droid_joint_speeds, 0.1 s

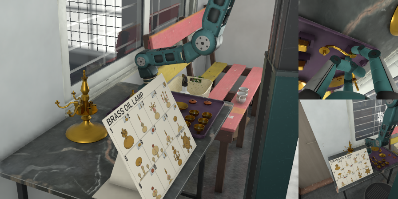R joints 20 7 66 -1 -91 -3, 398 -119 35, 36 -11 -93, 89 -27 38, 27, tips 0 30 106, 16 9 153, -15 9 152. Torso joints 803. Base. Camera 201 1290 718, 10 -91 -40, -99 -12 3

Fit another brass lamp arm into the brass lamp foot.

[0.00, 0.00, 0.00, 0.00, 0.00, 0.00, 0.82, 0.000, 0.000, 0.000, 0.000, 0.000, 0.000, 0.000, 0.000, 0.000, 0.000, 0.000, 0.000, 0.00]
